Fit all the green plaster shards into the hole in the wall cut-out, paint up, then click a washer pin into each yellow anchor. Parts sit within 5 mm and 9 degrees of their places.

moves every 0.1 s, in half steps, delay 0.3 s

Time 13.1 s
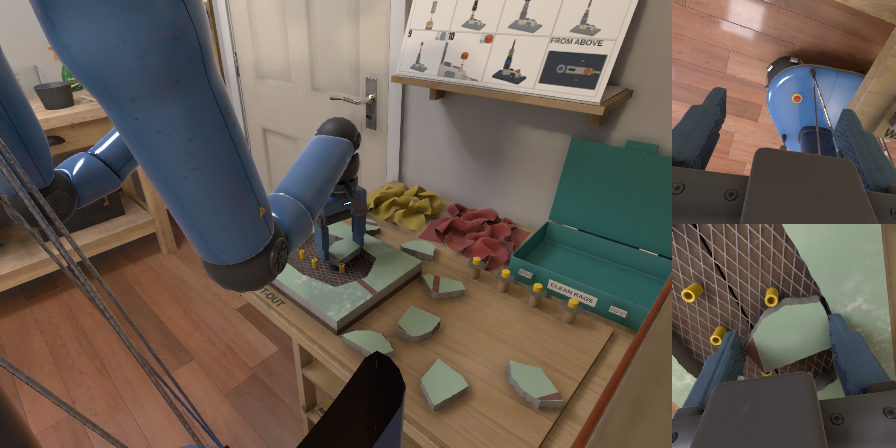C531 R502621422499600500585500553073e474569347 L423608460500600500578500437094e384573395

hold
R502504499
hold
R502506499
hold
R503504498
R502504496
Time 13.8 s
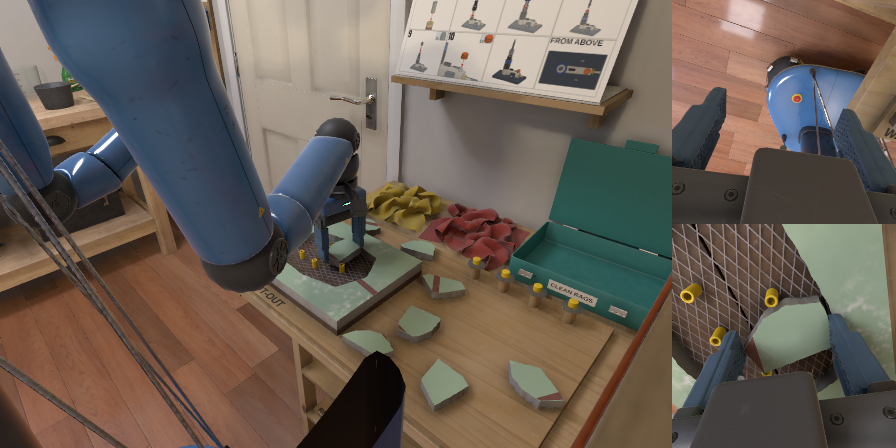C531 R502621422500600500585500553073e474569347 L423608460500600500578500437094e384573395

R500506497
R499506498
hold
R500504500
hold
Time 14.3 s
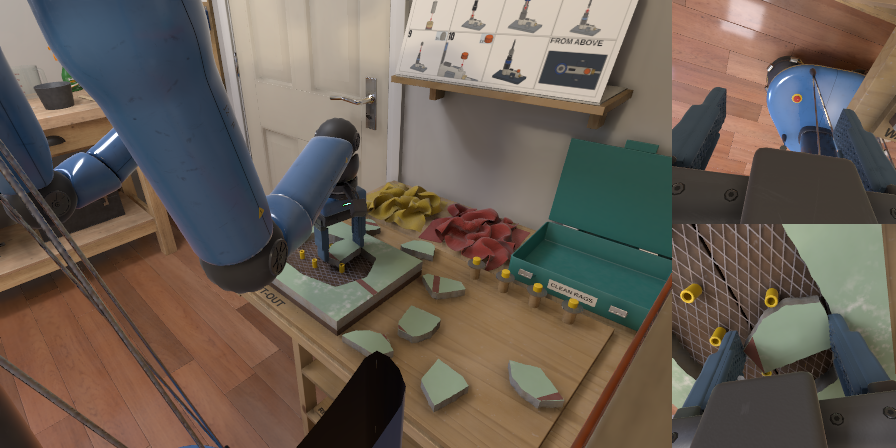C531 R502621422500600501585500553073e474569347 L423608460500600500578500437094e384573395

R501504502
R502506503
R504506502
R504504502
R506504501
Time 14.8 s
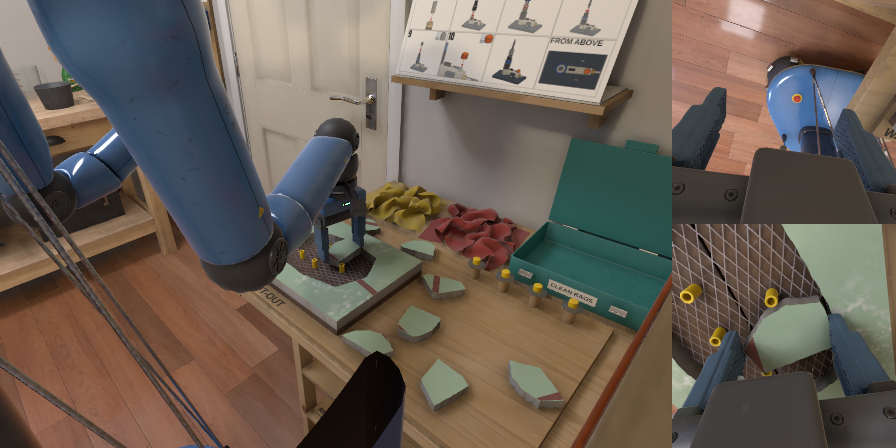C531 R502621422500600500585500553073e474569347 L423608460500600500578500437094e384573395

R507504500
hold
R506506498
R503506498500500500500
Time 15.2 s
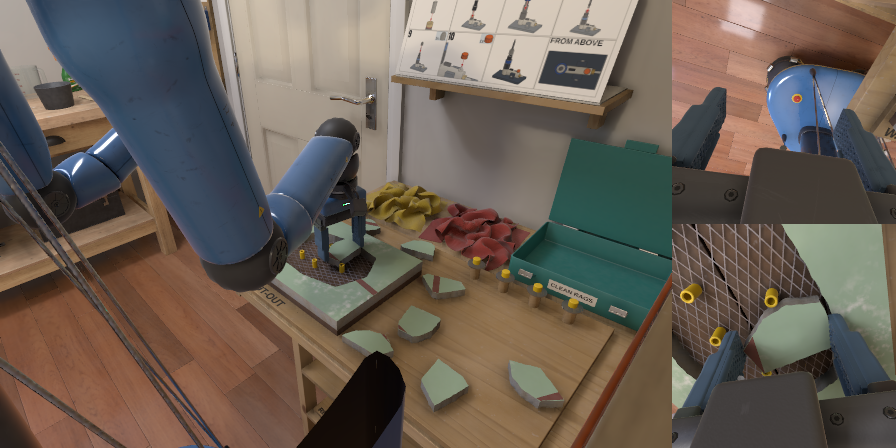C531 R502621422500600500585500553073e474569347 L423608460500600500578500437094e384573395

R502504496500502500500
R500504497500504500500
R498506497
R496504498498500501500
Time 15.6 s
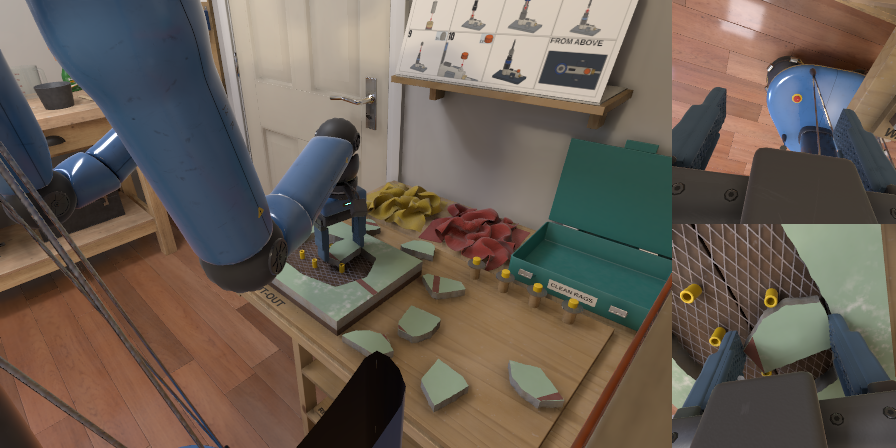C531 R502621422500600501585500553073e474569347 L423608460500600500578500437094e384573395

R499504498
R500504497497498502500
R500506497498496501500
hold
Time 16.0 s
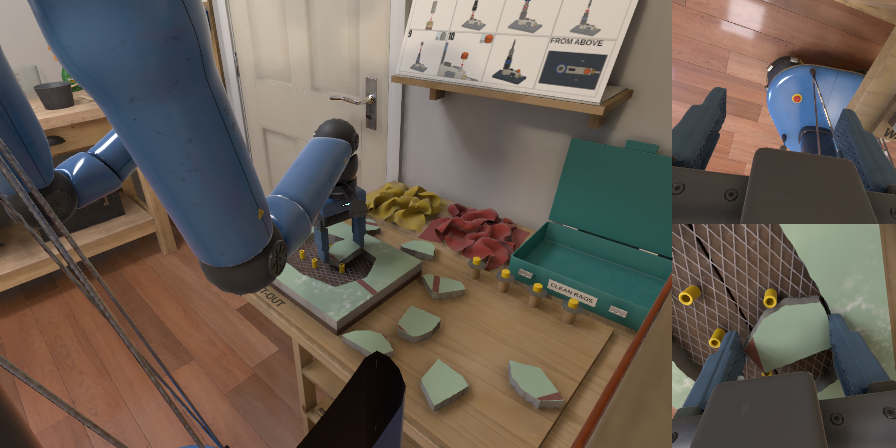C531 R502621422501600501585499552073e474569347 L423608460500600500578500437094e384573395

R499506498500500503500
R499506498500502503500
R498506497
hold
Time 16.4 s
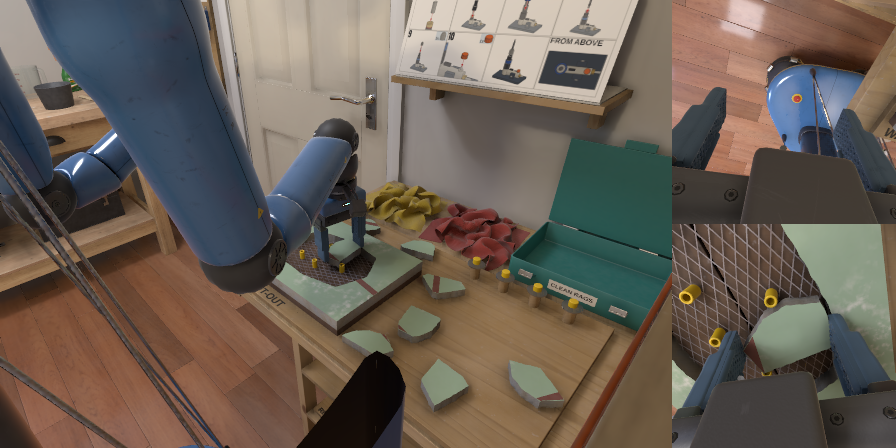C531 R502621422501600501585499553073e474569347 L423608460500600500578500437094e384573395

R495506496
R492506496
R493504498
R496504498
R499506498
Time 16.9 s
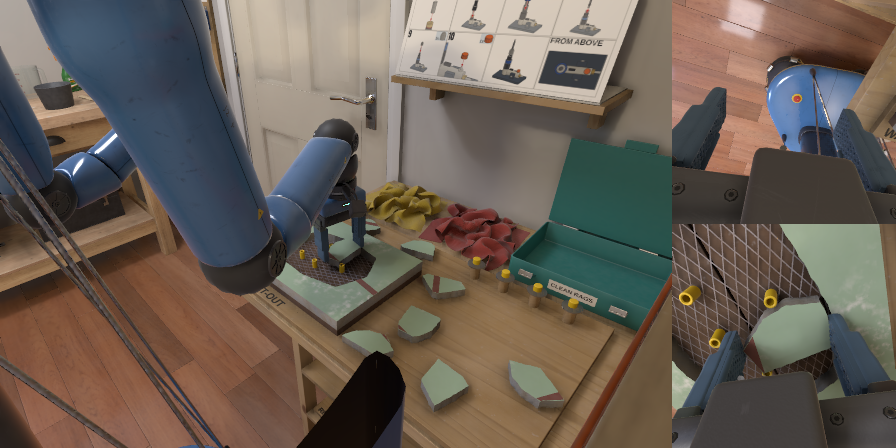C531 R502621422501600501585498552073e474569346 L423608460500600500578500437094e384573395

hold
R499504498497498502500
hold
R494506499
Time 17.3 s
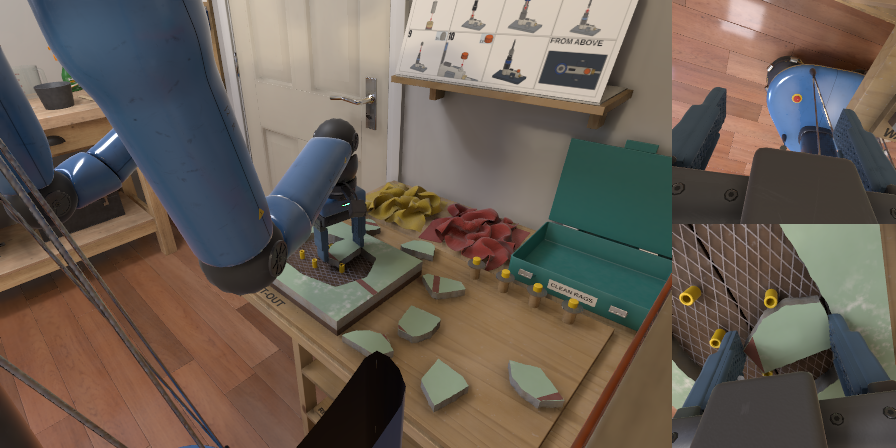C531 R502621422501600501585499552073e474569347 L423608460500600500578500437094e384573395

R493506500
R492506503
R491504504
R491504504500498503500
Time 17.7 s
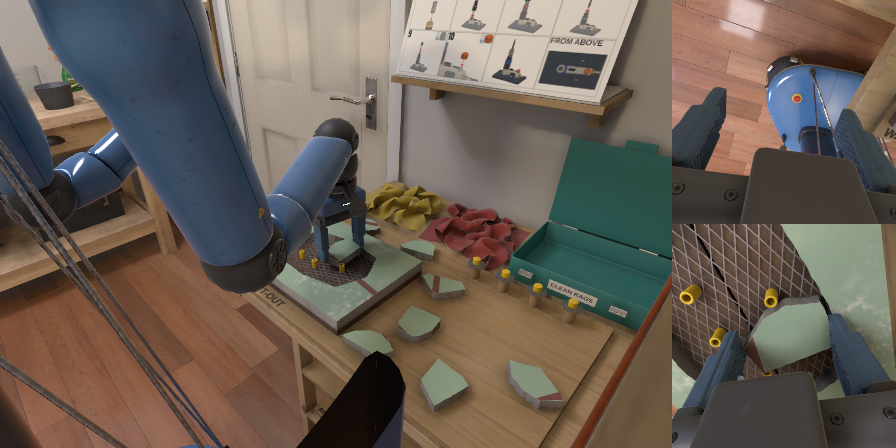C531 R502621422501600501585499553073e474569347 L423608460500600500578500437094e384573395

R494506505
R494506509
R494504509
hold
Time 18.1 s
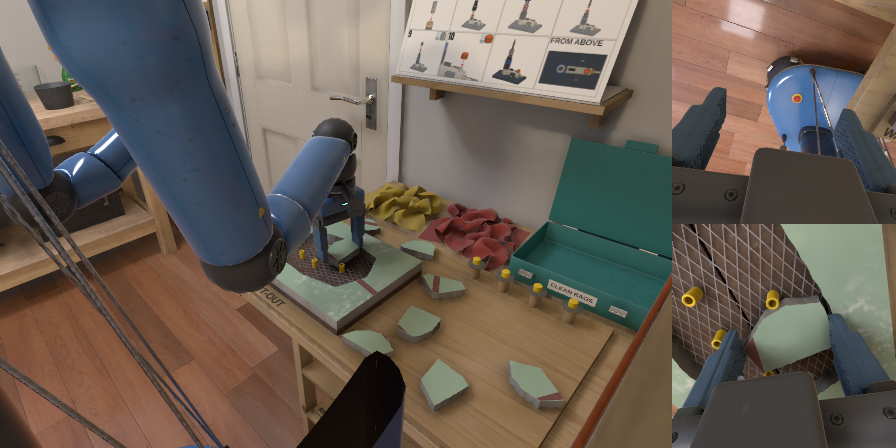C531 R501621422501600501585499552073e474569347 L423608460500600500578500437094e384573395

R498504507501500502500
R500504503500500500500
R500504503500500497500
R502502503
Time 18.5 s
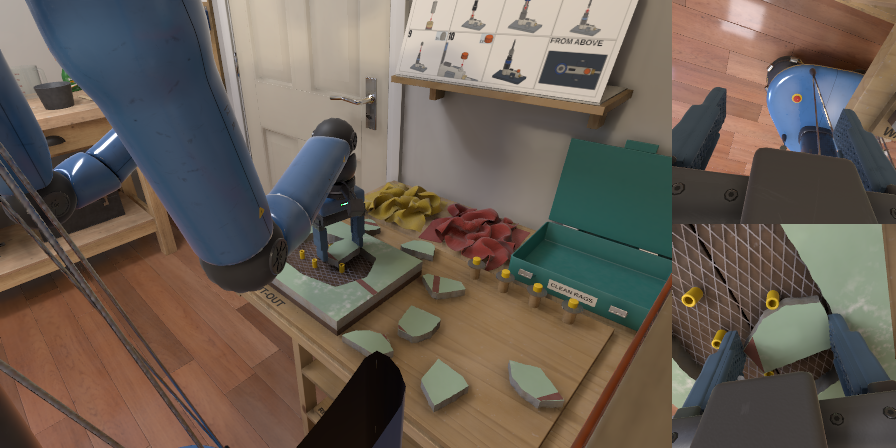C531 R501621422501600500585499552073e474569347 L423608460500600500578500437094e384573395

R506500501
R508496501
hold
R504498502
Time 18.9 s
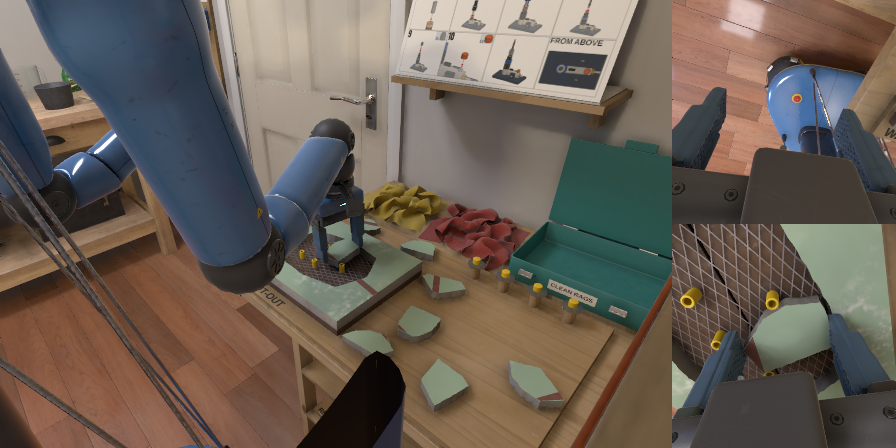C531 R501621422503600500585497552073e473569347 L423608460500600500578500437094e384573395

R503502500
R503504500
R503504500
R500504497
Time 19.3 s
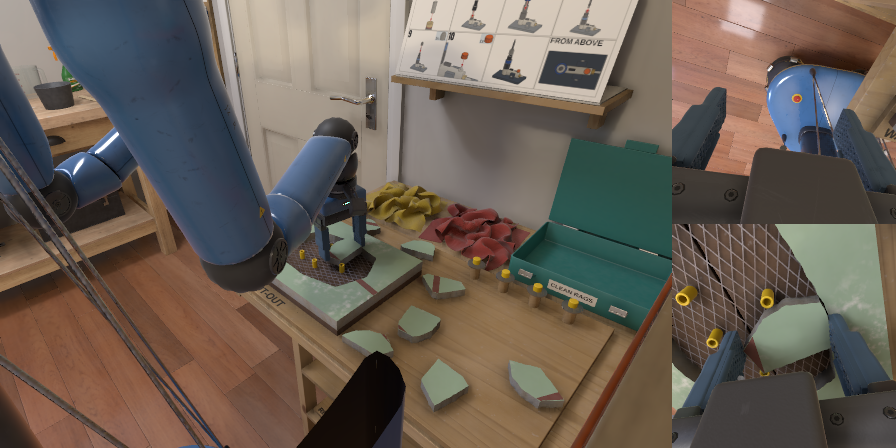C531 R502621422502600500585498552073e474569347 L423608460500600500578500437094e384573395

R499504496
R503504498
R502506499
hold
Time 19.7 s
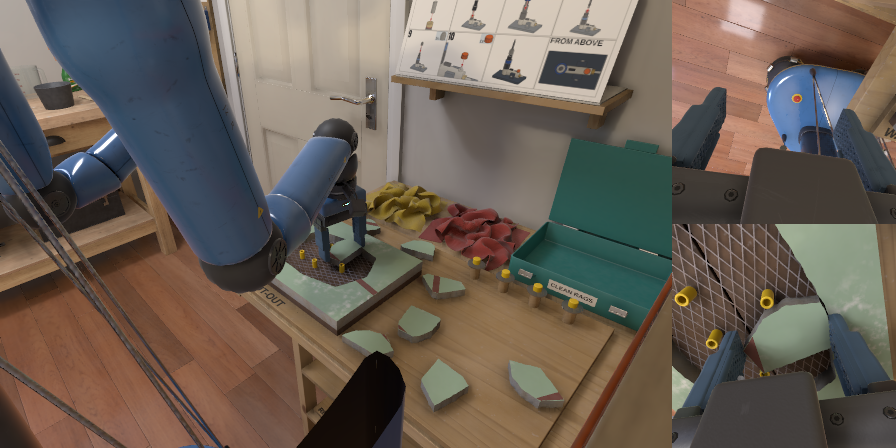C531 R502621422503600501585497552073e474569347 L423608460500600500578500437094e384573395

hold
R500506500
hold
hold
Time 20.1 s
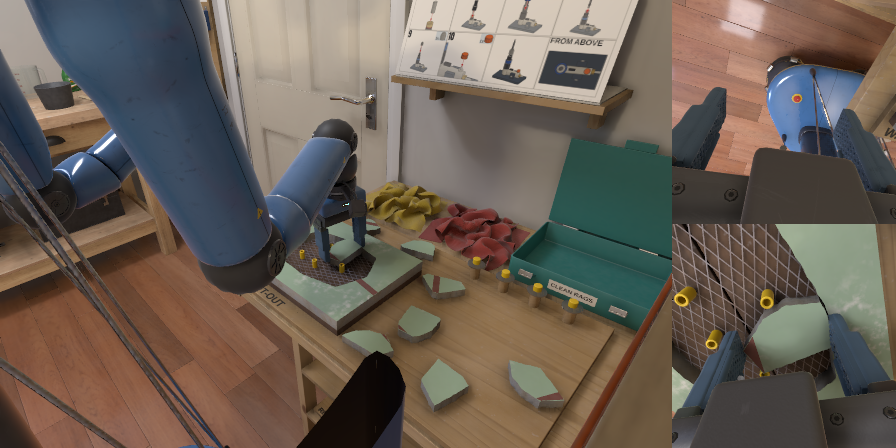C531 R502622422503600501585497552073e474569347 L423608460500600500578500437094e384573395

R500506500500500500500
R500504500
hold
R499504498
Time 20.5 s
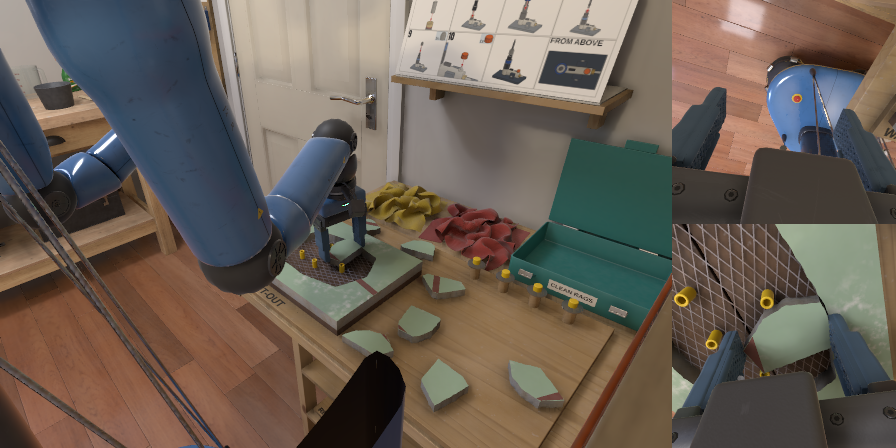C531 R502622422503600501585497552073e474569347 L423608460500600500578500437094e384573395

R498506497
R494506495
hold
R491504494
R495506496
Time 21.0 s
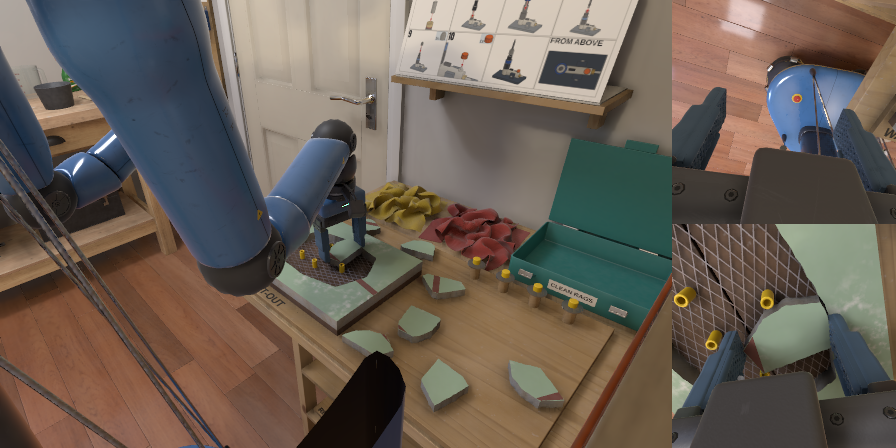C531 R502622422504600502585496552073e473569346 L423608460500600500578500437094e384573395

R499506498
hold
R500504500500502503500
hold
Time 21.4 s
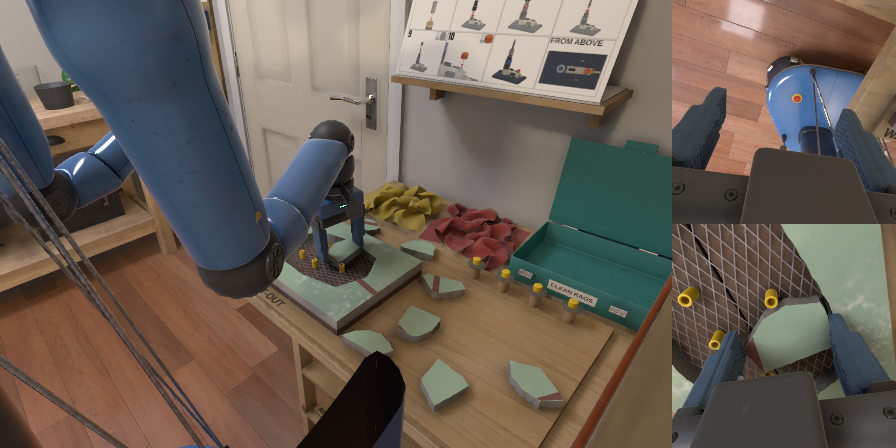C531 R502622422504600502585496552073e473570345 L423608460500600500578500437094e384573395

R499506498
R497506500498500501500
R496506501
R493506500
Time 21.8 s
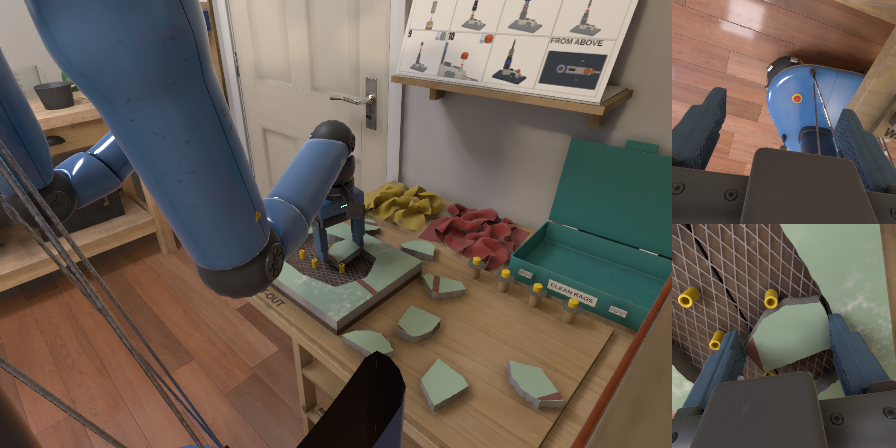C531 R501622422503600502586496551073e473570345 L423608460500600500578500437094e384573395

R494504502
R492506503
R494506505
R492504506
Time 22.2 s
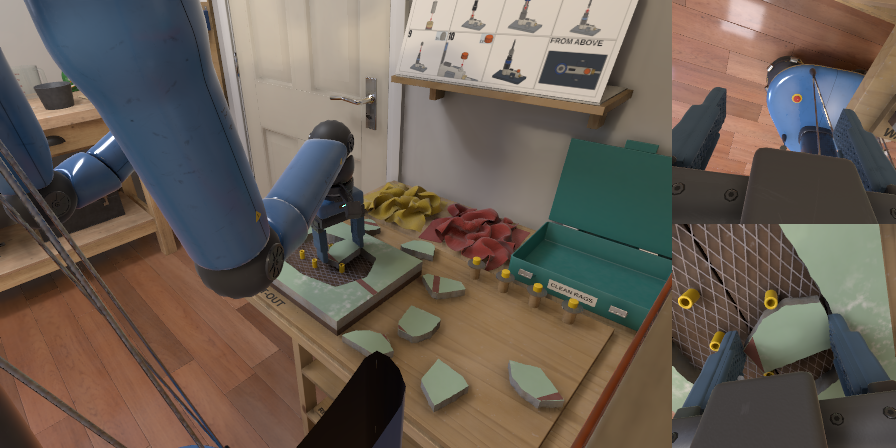C531 R501622422504600503586495551073e473570345 L423608460500600500578500437094e384573395

R493504508
R493504510
R495504511
R496504508501502504500
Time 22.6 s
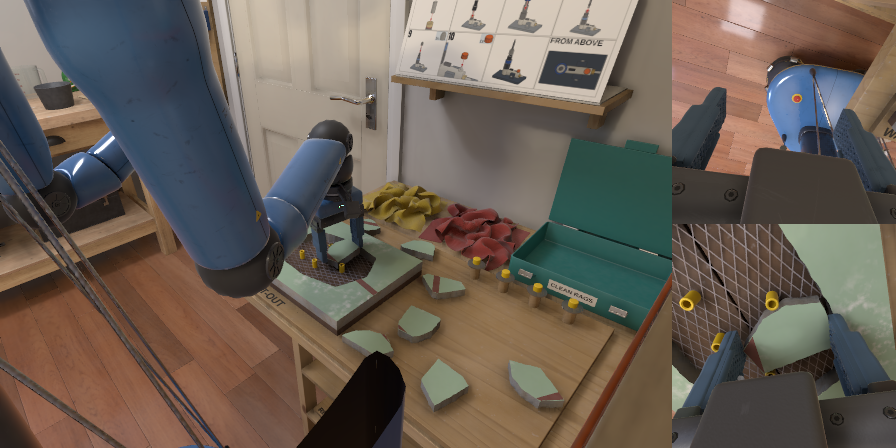C531 R501622422504600502586495550073e473569346 L423608460500600500578500437094e384573395

R498504504501504504500
R500504503501506504500
R500504500500504503500
R500504497500496503500
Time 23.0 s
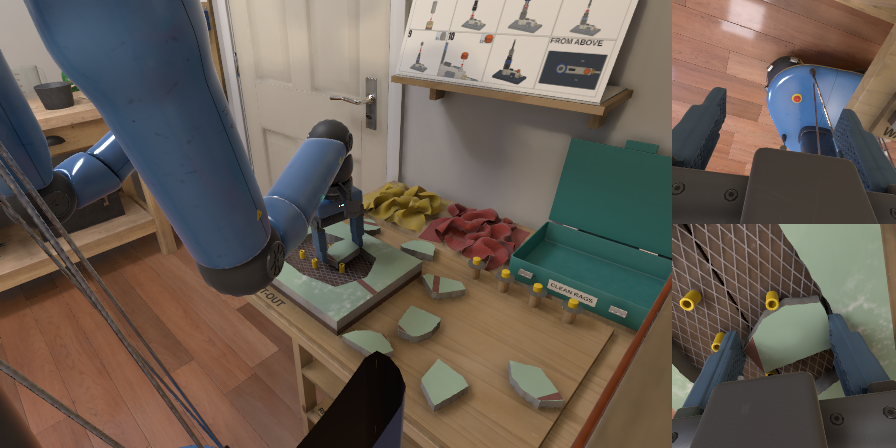C531 R501622422504600501586496550073e473569346 L423608460500600500578500437094e384573395

R500504497500492503500
R499504496498492501500
R499504496498494501500
hold
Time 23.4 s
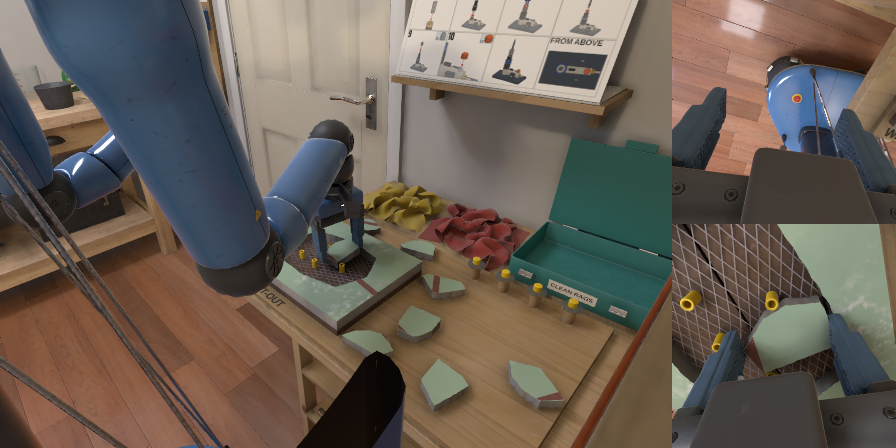C531 R501622422503600502586496550073e473570346 L423608460500600500578500437094e384573395

R499506498
R500506500
R501506502
R504506502
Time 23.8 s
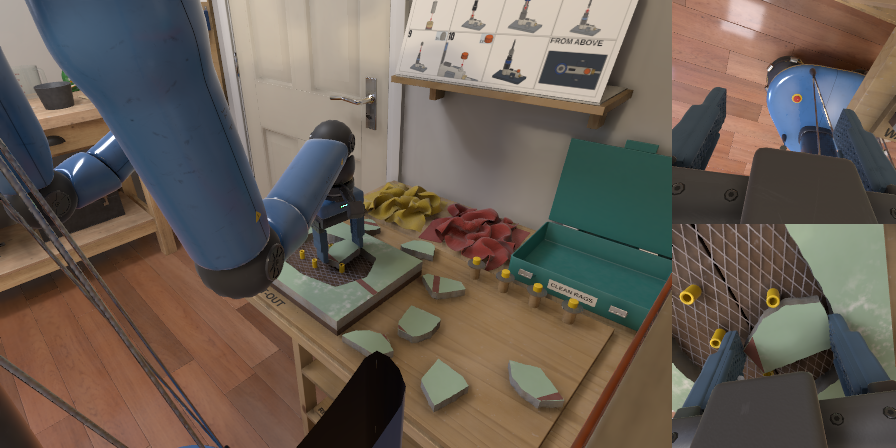C531 R501622422503600502584496553073e473570345 L423608460500600500578500437094e384573395

hold
R505504504
R509504506
R511504505
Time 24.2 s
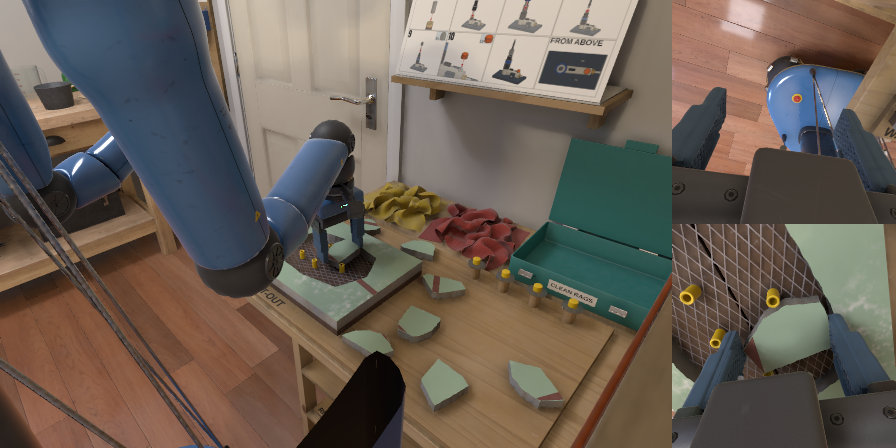C531 R501622422503600502584496553073e473569346 L423608460500600500578500437094e384573395

R512506503
R508506501500500500500
R506504501500502500500
R503504500500504500500
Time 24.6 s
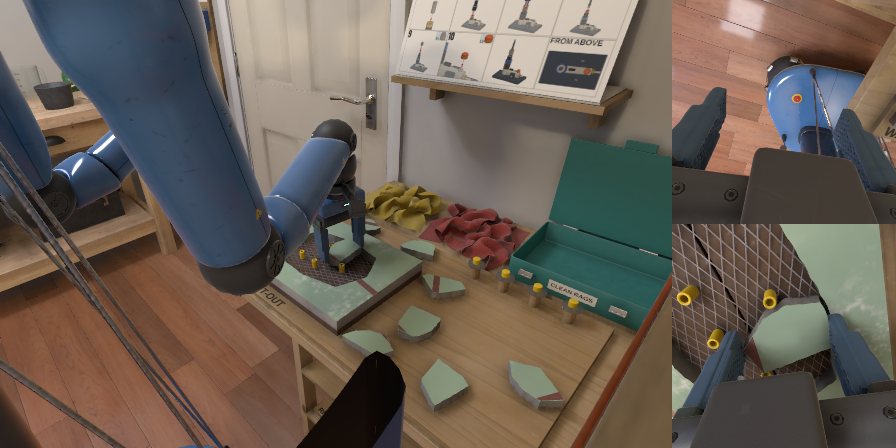C531 R502622422503600502584497554073e474569347 L423608460500600500578500437094e384573395

R500504500
R499506498
R498506497500498500500
R498504497498496501500
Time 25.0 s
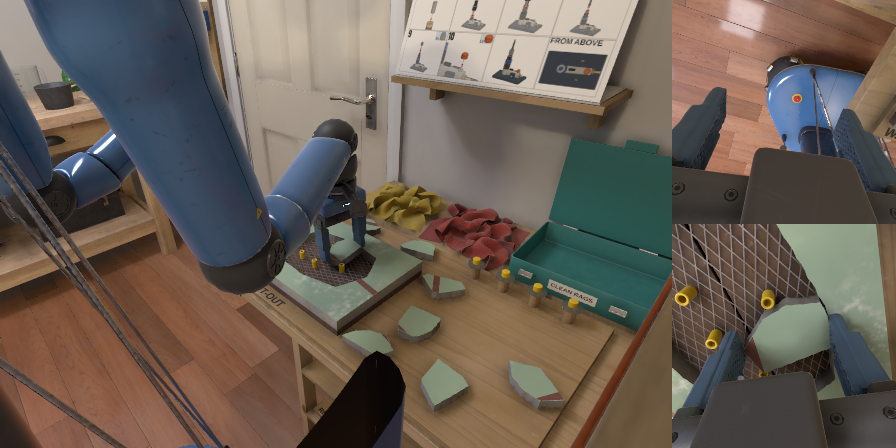C531 R502622423503600502585497553073e474569347 L423608460500600500578500437094e384573395

R496504498498494501500
R497504500
R499506498
R499506498497502502500
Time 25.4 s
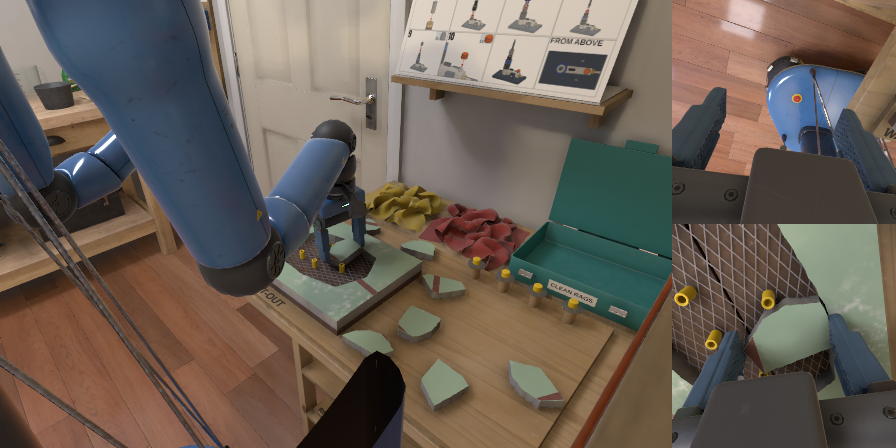C531 R502622422503600502584496554073e473569346 L423608460500600500578500437094e384573395

hold
R499506498500504503500
hold
R502506496
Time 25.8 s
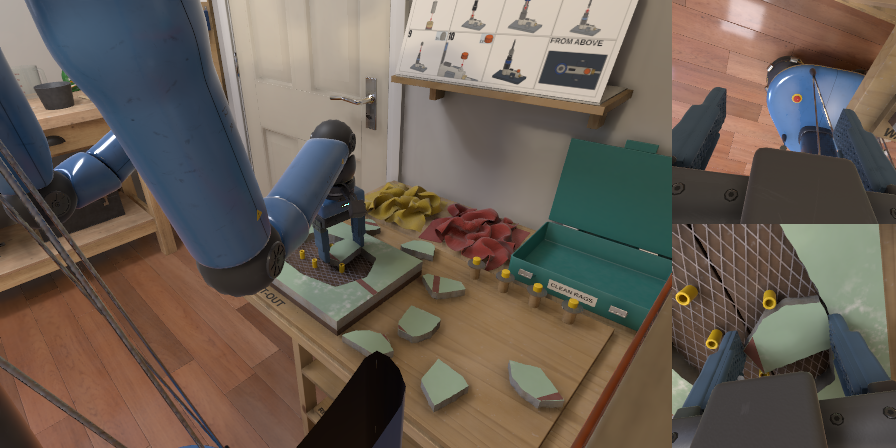C531 R502622422504600502584496554073e473569346 L423608460500600500578500437094e384573395

hold
R502504493
R504506492
R504506492
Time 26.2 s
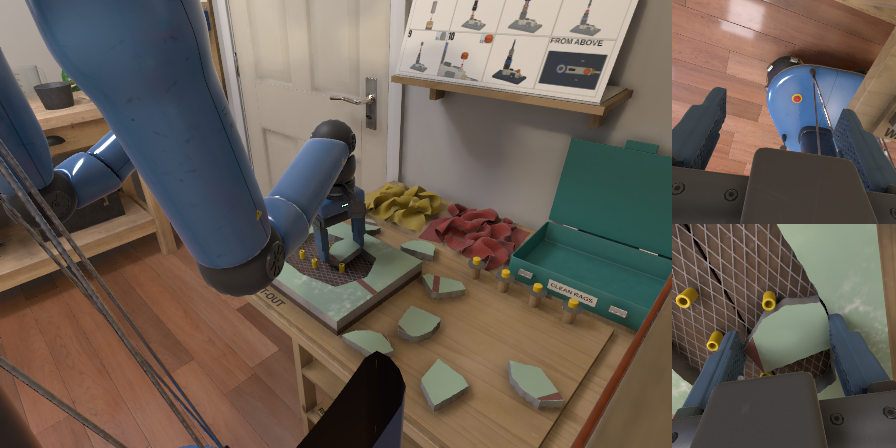C531 R502622423503600503585496553073e473569346 L423608460500600500578500437094e384573395

R503506490
R505506489
R507506485
R504506485
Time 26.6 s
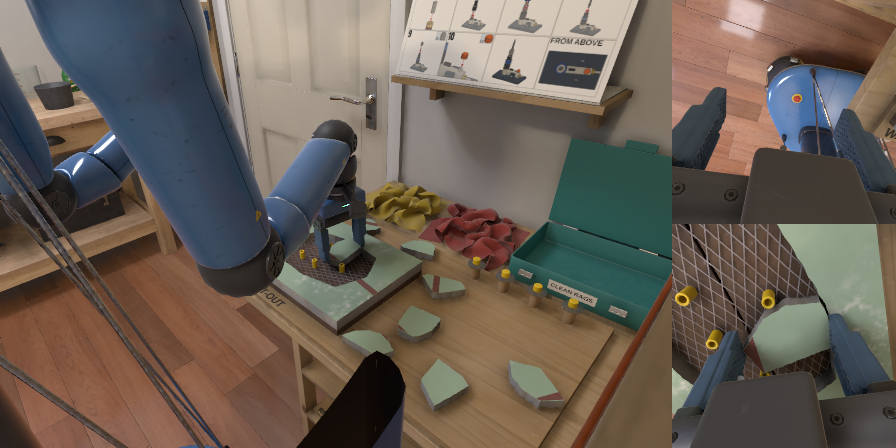C531 R502622422503600503585496553073e473570346 L423608460500600500578500437094e384573395

R503506488494502499500
R500508490494504499500
R498508494497506500500
R498506497
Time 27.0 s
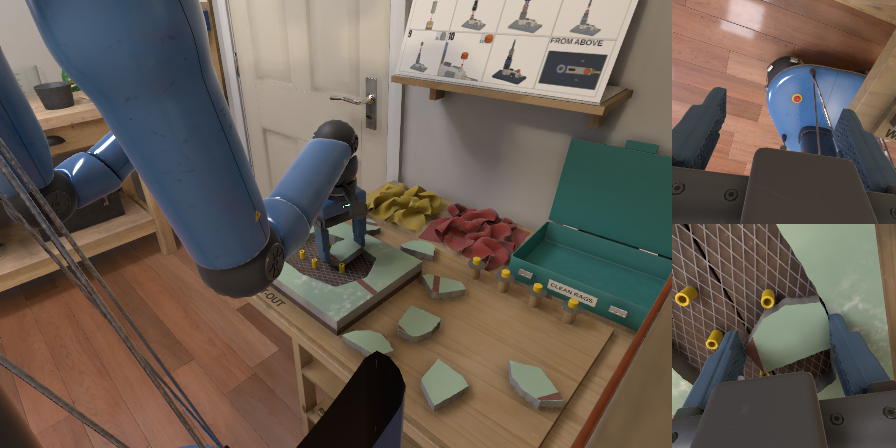C531 R502622422502600504585496552073e473570345 L423608461500600500578500437094e384573395

R498506497497502502500
R501506494
R499506496
R499506496497498502500
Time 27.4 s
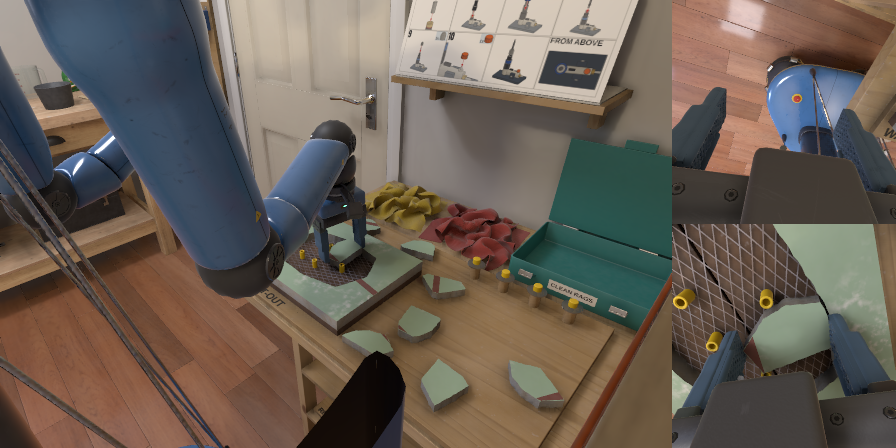C531 R502622422504600503587495550073e473570345 L423608460500600500578500437094e384573395

R499506498
R499506498498496501500
R499506498498498501500
R499506498497502502500
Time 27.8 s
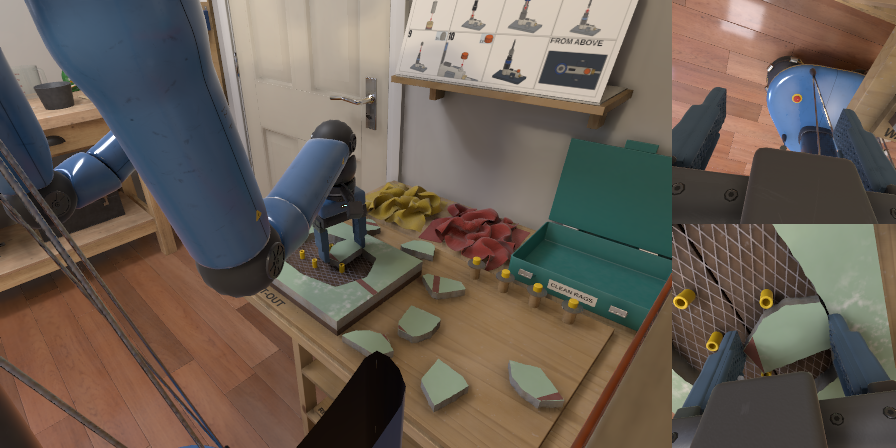C531 R502622422504600502587496550073e473569346 L423608460500600500578500437094e384573395

R497506500498504504500
R497506500500504503500
R499506498
R499506496
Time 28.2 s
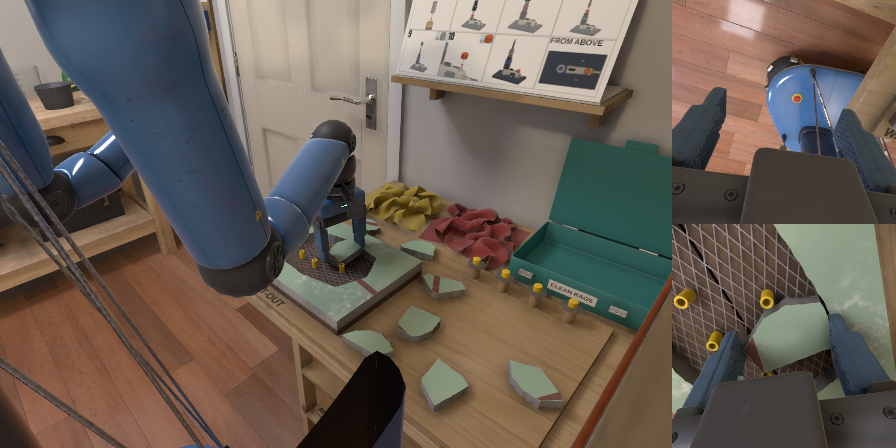C531 R502622422504600502587496550073e473569346 L423608460500600500578500437094e384573395

R496504495
R497506492
R497506492
R494506492
R493506490497502502500
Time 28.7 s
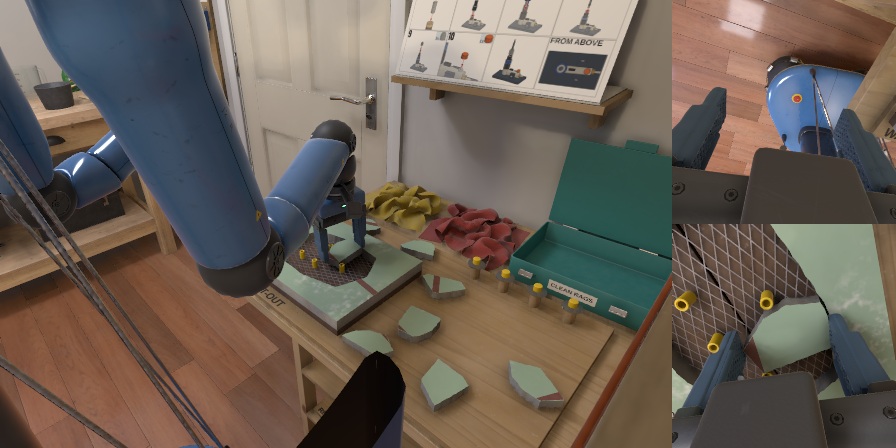C531 R502622422503600503587496548073e473570346 L423608460500600500578500437094e384573395

R493506490
R491506491
hold
R491506494
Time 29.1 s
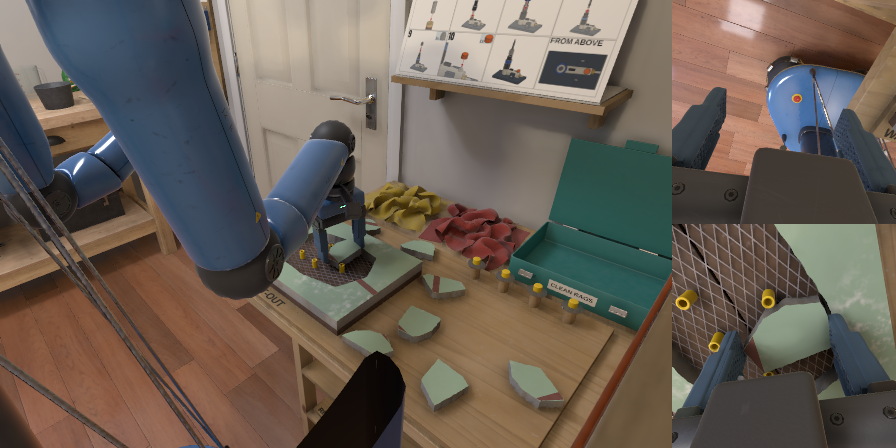C531 R502622422504600503587495548073e473570345 L423608460500600500578500437094e384573395

R490506497
R492506499
R493506500
hold
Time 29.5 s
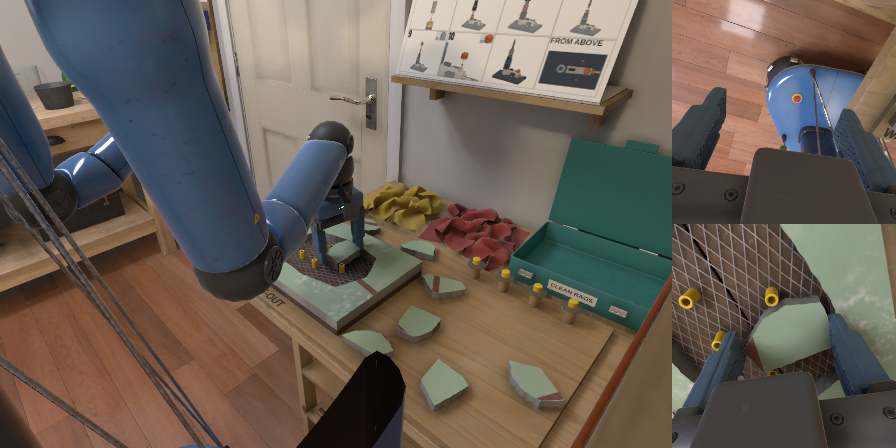C531 R501622421504600503588495548073e472570344 L423608460500600500578500437094e384573395

hold
R500500500500500500500
hold
hold
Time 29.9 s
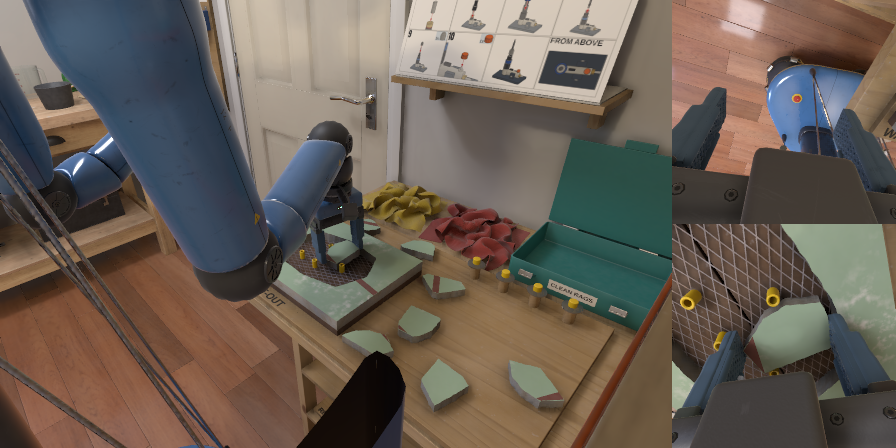C531 R501622421504600502588495547073e472570345 L423608460500600500578500437094e384573395

hold
R500498500500500500500
hold
R500500500
hold
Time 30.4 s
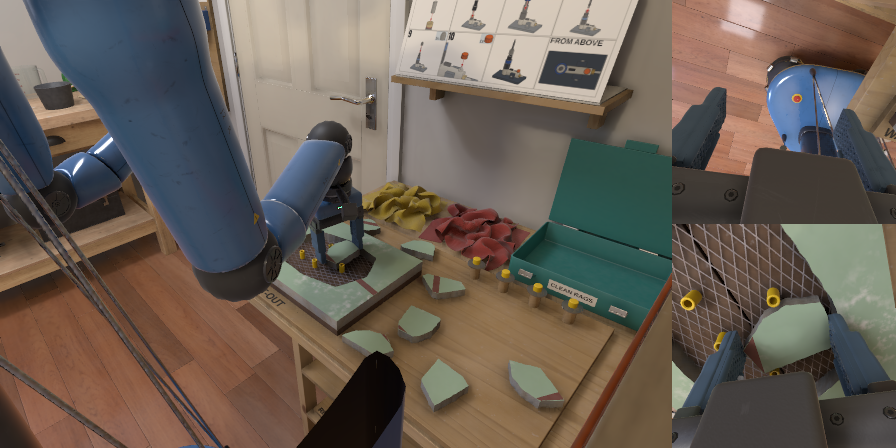C531 R501622421504600502588495547073e472570344 L423608460500600500578500437094e384573395

R499500498500500500510
R496502498496498505507
R492506499494498512500
R490500500494498512500
R490492500496496508497
R499482516498488504500
